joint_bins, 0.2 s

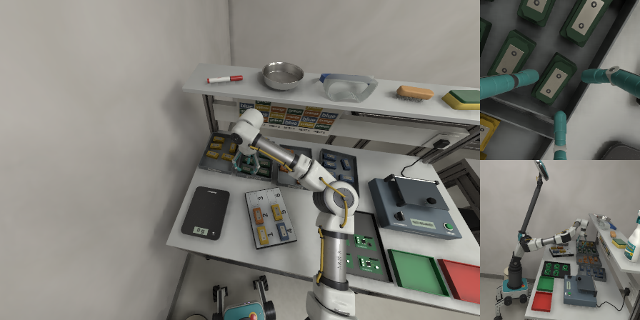R joints 131 24 -95 73 112 -102 -105, 733 -119 48, -5 2 -100, -91 41 5, 55, tips 0 -34 200, 29 17 200, -29 17 200. Torso joints 141. Base. Camera 315 -17 736, 56 -9 -82, -16 -99 0

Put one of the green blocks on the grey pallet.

125 129 127 128 129 130 136 74 128 130 128 127 127 128 129 128 128 128 128 128 128
